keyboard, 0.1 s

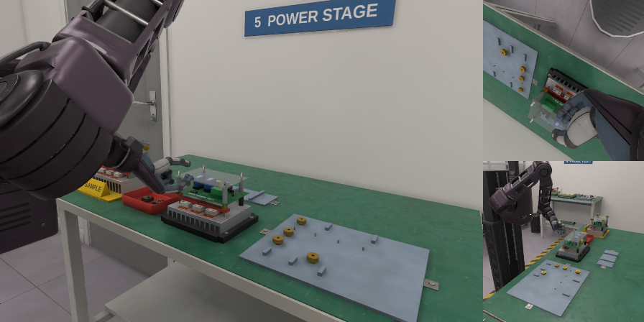R -112 183 639, 76 -6 65, 5 100 3, 17, tips 13 24 104, 20 54 105, 5 54 105, -9 34 55, -18 32 50. Base. Camera 324, 1 24 97, 100 -2 0

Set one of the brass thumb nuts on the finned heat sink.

> r2 z9 thumb 0 -5 0 index -1 5 0 middle 0 7 0
